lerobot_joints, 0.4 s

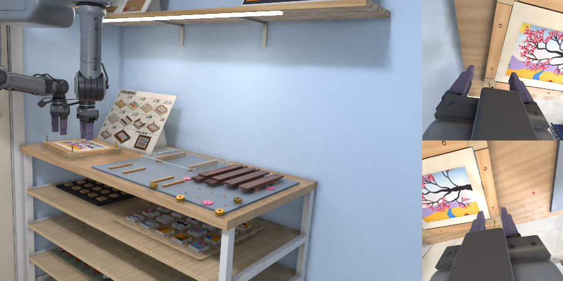R joints -1 1 -48 92 6 -91 61, 304 33 85, 0 0 -100, -32 -95 0, 38. L joints -6 -1 10 94 -14 -88 -15, 387 289 67, 0 0 -100, -32 -95 0, 80. Torso joints 619. Base. Camera -899 -1165 402, 88 44 -18, 46 -89 6
{"right_j1.pos": -0.8, "right_j2.pos": 0.9, "right_j3.pos": -47.7, "right_j4.pos": 91.8, "right_j5.pos": 5.8, "right_j6.pos": -90.8, "right_j7.pos": 60.6, "right_grip.pos": 40, "left_j1.pos": -6.5, "left_j2.pos": -0.9, "left_j3.pos": 10.0, "left_j4.pos": 94.3, "left_j5.pos": -13.8, "left_j6.pos": -87.8, "left_j7.pos": -14.9, "left_grip.pos": 85, "t1.pos": 618.5, "forward.pos": 0.0, "left.pos": 0.0, "turn_left.pos": 0.0}

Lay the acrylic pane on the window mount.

{"right_j1.pos": -0.8, "right_j2.pos": 0.9, "right_j3.pos": -47.6, "right_j4.pos": 91.8, "right_j5.pos": 5.8, "right_j6.pos": -90.8, "right_j7.pos": 60.6, "right_grip.pos": 40, "left_j1.pos": -14.8, "left_j2.pos": -3.5, "left_j3.pos": 12.1, "left_j4.pos": 105.0, "left_j5.pos": -15.1, "left_j6.pos": -90.0, "left_j7.pos": -16.1, "left_grip.pos": 85, "t1.pos": 618.5, "forward.pos": 0.0, "left.pos": -0.2, "turn_left.pos": 0.0}
